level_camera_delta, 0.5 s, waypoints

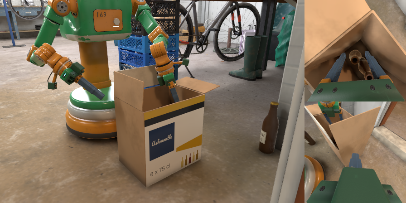R -185 260 752, 77 63 -10, -13 0 -99, 0. L 97 336 855, 33 94 0, 5 -2 -100, 63. Camera 573, -1 35 94, 100 2 0

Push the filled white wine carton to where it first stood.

R500500500 L457409454480524507500
